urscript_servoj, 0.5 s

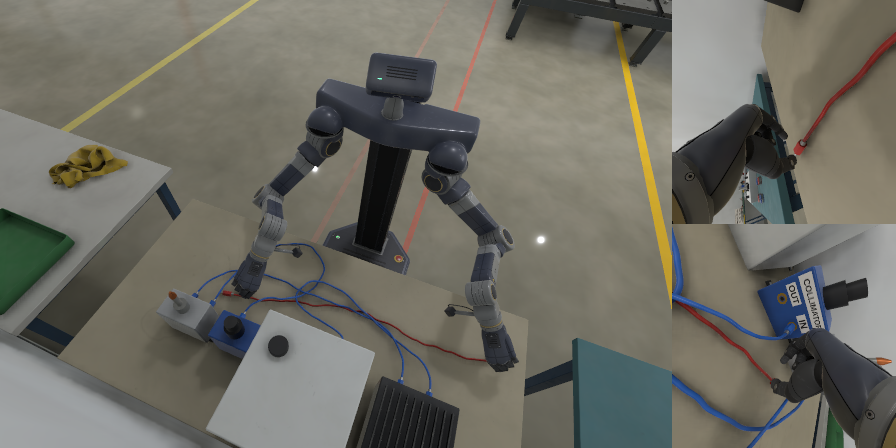R joints 31 57 -50 88 17 -89 -1, 615 -249 65, 12 -44 -89, 97 26 0, 16, tips 15 25 124, 15 68 125, 7 43 74, -10 40 66, -22 39 59. L joints 70 60 -68 89 15 -80 3, 516 543 41, -13 61 -78, -98 -20 1, 16, tips 15 -25 124, 15 -69 126, 6 -44 74, -10 -40 66, -21 -39 59. Torso joints 463. Base. Camera 945 148 1058, -55 -19 -81, -37 93 4
servoj([0.5380, 0.9902, -0.8665, 1.5440, 0.2888, -1.5504, -0.0093]) # right
rq_move(214) # right
set_thumb([0.015, 0.025, 0.124]) # right
set_index([0.015, 0.068, 0.125]) # right
set_middle([0.007, 0.043, 0.074]) # right
set_ring([-0.010, 0.040, 0.066]) # right
set_little([-0.022, 0.039, 0.059]) # right
servoj([1.2209, 1.0524, -1.1838, 1.5493, 0.2639, -1.3877, 0.0444]) # left
rq_move(212) # left
set_thumb([0.015, -0.025, 0.124]) # left
set_index([0.015, -0.069, 0.126]) # left
set_middle([0.006, -0.044, 0.074]) # left
set_ring([-0.010, -0.040, 0.066]) # left
set_little([-0.021, -0.039, 0.059]) # left
set_torso([0.463])
set_base([0.000, 0.000, 0.0000])

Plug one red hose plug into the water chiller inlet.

servoj([0.5400, 0.9894, -0.8662, 1.5464, 0.2893, -1.5511, -0.0104]) # right
set_little([-0.021, 0.039, 0.059]) # right
servoj([1.2048, 1.0053, -1.3175, 1.5280, 0.0571, -1.3704, 0.1390]) # left
rq_move(211) # left
set_index([0.015, -0.068, 0.126]) # left
set_little([-0.022, -0.039, 0.059]) # left
set_base([0.000, 0.000, -0.0001])
